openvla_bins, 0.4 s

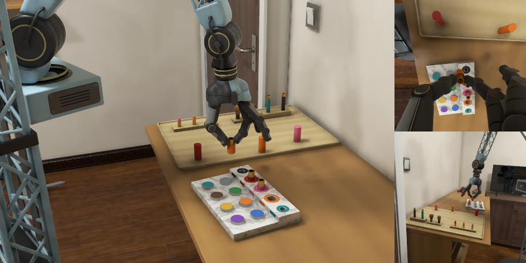R 93 16 1320, 10 90 42, 96 -19 19, 12, tips 0 -18 175, 30 95 176, 0 17 177, -30 94 176. Camera 690, -4 -91 -41

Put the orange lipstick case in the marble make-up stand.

166 157 71 128 123 127 0 128 128 128 128 128 128 128 128 128 128 128 128
